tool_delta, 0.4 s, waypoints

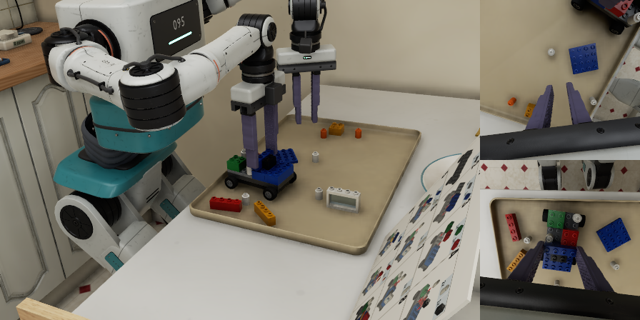R 14 481 964, 0 100 0, 57 0 82, 62. L 125 474 1134, 0 100 0, -100 0 -4, 26. Base. Camera 1310, -3 45 89, 100 7 0

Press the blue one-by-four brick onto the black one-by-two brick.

R500500511500500500488 L500500500 B500500500
